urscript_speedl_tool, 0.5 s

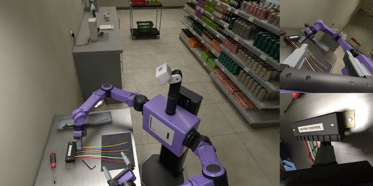R -376 996 658, -3 87 -49, -13 48 87, 3. L -105 774 431, -49 7 87, 78 -40 48, 94. Base. Camera 1044, 1 63 77, 100 -2 0

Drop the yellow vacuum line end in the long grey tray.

speedl(in_tool([-0.044, -0.010, -0.051, 0.00, 0.00, 0.00]), a=5) # right
rq_move(255) # right
speedl(in_tool([0.000, 0.000, 0.000, 0.00, 0.00, 0.00]), a=5) # left
rq_move(0) # left
set_base([0.000, 0.000, 0.000])
